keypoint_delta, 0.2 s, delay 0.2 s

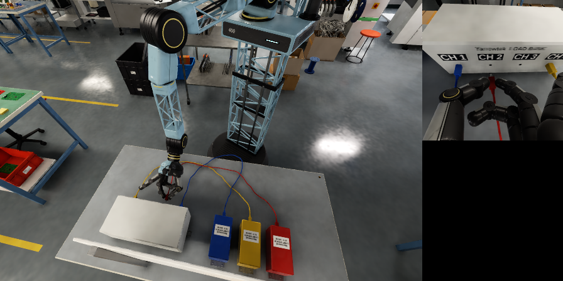R -234 848 339, -20 65 -74, -97 0 26, 9, tips 0 -18 174, 30 127 155, 0 15 178, -30 -25 119. Base. Camera 1712, -1 78 63, 100 2 0

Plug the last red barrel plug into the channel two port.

R507500476476501507495501505t500506498i500501499m500492497r500500500 B500500500
